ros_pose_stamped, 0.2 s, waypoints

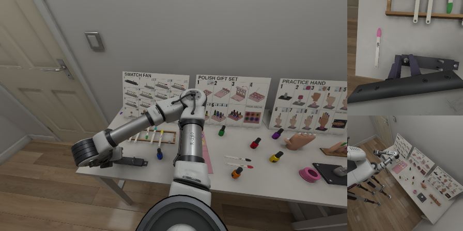R 482 323 36, 40 15 -90, 35 -94 0, 22. Base. Camera 253 13 546, 73 11 -67, 15 -99 0
pose: {position: {x: 0.4818, y: 0.3235, z: 0.0360}, orientation: {x: -0.960, y: -0.174, z: -0.215, w: 0.038}}
gripper: {position: 0.0217}
base: {forward: 0.0000, left: 0.0000, turn_left: 0.000}

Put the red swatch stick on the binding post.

pose: {position: {x: 0.4819, y: 0.3225, z: 0.0620}, orientation: {x: -0.960, y: -0.174, z: -0.215, w: 0.038}}
base: {forward: -0.0002, left: -0.0001, turn_left: 0.000}
